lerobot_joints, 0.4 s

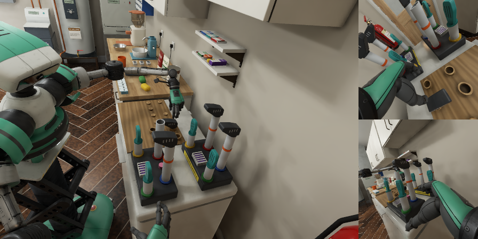R joints 47 42 -19 50 128 -95 -38, 516 -285 178, -35 82 -45, 71 55 45, 96, tips 15 -12 123, 21 106 124, 4 106 125, -13 107 122, -28 104 102. L joints 92 54 -83 59 120 -78 -68, 577 341 181, 0 0 -100, -34 94 0, 66, tips 15 -6 124, 23 -87 126, 6 -87 125, -10 -40 66, -22 -39 60. Torso joints 295. Base. Camera 551 -627 857, 6 80 -60, 99 2 12
{"right_j1.pos": 47.1, "right_j2.pos": 41.6, "right_j3.pos": -18.9, "right_j4.pos": 50.4, "right_j5.pos": 128.0, "right_j6.pos": -95.4, "right_j7.pos": -37.9, "right_grip.pos": 100, "right_thumb_x.pos": 15.0, "right_thumb_y.pos": -12.1, "right_thumb_z.pos": 123.1, "right_index_x.pos": 21.1, "right_index_y.pos": 105.7, "right_index_z.pos": 124.2, "right_middle_x.pos": 4.0, "right_middle_y.pos": 106.3, "right_middle_z.pos": 125.3, "right_ring_x.pos": -12.5, "right_ring_y.pos": 106.7, "right_ring_z.pos": 121.6, "right_little_x.pos": -28.1, "right_little_y.pos": 104.4, "right_little_z.pos": 102.2, "left_j1.pos": 91.6, "left_j2.pos": 54.0, "left_j3.pos": -83.3, "left_j4.pos": 58.6, "left_j5.pos": 120.4, "left_j6.pos": -78.2, "left_j7.pos": -68.2, "left_grip.pos": 68, "left_thumb_x.pos": 14.8, "left_thumb_y.pos": -6.4, "left_thumb_z.pos": 124.4, "left_index_x.pos": 23.3, "left_index_y.pos": -87.1, "left_index_z.pos": 125.5, "left_middle_x.pos": 6.5, "left_middle_y.pos": -86.9, "left_middle_z.pos": 125.5, "left_ring_x.pos": -10.0, "left_ring_y.pos": -40.3, "left_ring_z.pos": 66.0, "left_little_x.pos": -21.7, "left_little_y.pos": -38.6, "left_little_z.pos": 59.6, "t1.pos": 294.7, "forward.pos": 0.0, "left.pos": 0.0, "turn_left.pos": 0.0}

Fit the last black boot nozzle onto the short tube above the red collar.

{"right_j1.pos": 47.1, "right_j2.pos": 41.7, "right_j3.pos": -18.8, "right_j4.pos": 50.5, "right_j5.pos": 128.0, "right_j6.pos": -95.4, "right_j7.pos": -37.9, "right_grip.pos": 100, "right_thumb_x.pos": 14.9, "right_thumb_y.pos": -12.0, "right_thumb_z.pos": 123.1, "right_index_x.pos": 21.1, "right_index_y.pos": 105.6, "right_index_z.pos": 124.3, "right_middle_x.pos": 3.9, "right_middle_y.pos": 106.3, "right_middle_z.pos": 125.3, "right_ring_x.pos": -12.6, "right_ring_y.pos": 106.7, "right_ring_z.pos": 121.6, "right_little_x.pos": -28.1, "right_little_y.pos": 104.3, "right_little_z.pos": 102.2, "left_j1.pos": 84.5, "left_j2.pos": 51.3, "left_j3.pos": -81.5, "left_j4.pos": 46.3, "left_j5.pos": 121.3, "left_j6.pos": -78.4, "left_j7.pos": -80.3, "left_grip.pos": 68, "left_thumb_x.pos": 14.9, "left_thumb_y.pos": -6.5, "left_thumb_z.pos": 124.4, "left_index_x.pos": 23.3, "left_index_y.pos": -87.1, "left_index_z.pos": 125.6, "left_middle_x.pos": 6.4, "left_middle_y.pos": -87.1, "left_middle_z.pos": 125.5, "left_ring_x.pos": -10.1, "left_ring_y.pos": -40.3, "left_ring_z.pos": 65.6, "left_little_x.pos": -21.4, "left_little_y.pos": -38.6, "left_little_z.pos": 59.6, "t1.pos": 294.8, "forward.pos": 0.1, "left.pos": 0.0, "turn_left.pos": 0.0}
